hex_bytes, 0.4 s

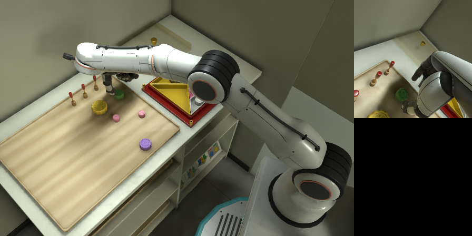R -180 971 852, 2 100 0, 45 -1 89, 40, tips 21 23 177, 21 109 178, 9 62 105, -14 57 94, -30 55 85. Base. Camera 1044, 4 81 58, 100 -4 0

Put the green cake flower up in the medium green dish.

83A7B18B08037FD7CCB47800800800800800800800800800800800800800800800800800800
